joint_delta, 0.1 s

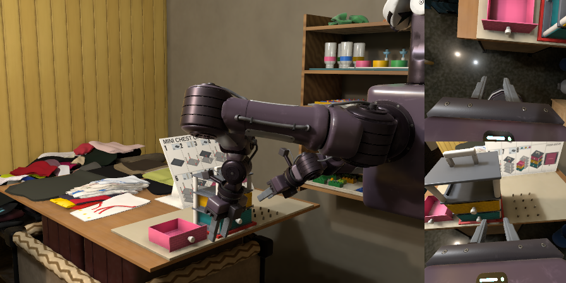R joints 35 41 -55 115 -20 -69 -97, 573 -105 133, 79 2 -61, 1 -100 -1, 36. L joints 104 46 -118 113 -62 -15 -27, 499 188 100, 32 0 -95, -1 -100 0, 36. Torso joints 787. Base. Camera -321 1008 554, 71 -69 -17, -70 -72 0

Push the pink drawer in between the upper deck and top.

R421575607562423539537500 L470472488462589391469500 T499 B500500500
